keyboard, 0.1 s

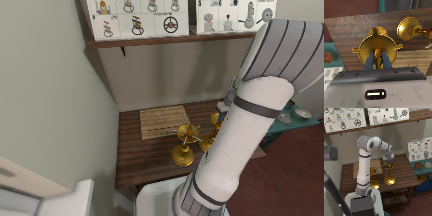R 337 543 454, 0 100 0, -98 0 -19, 24. Base. Camera 823, 0 71 71, 100 0 0

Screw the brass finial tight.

> e7 z10
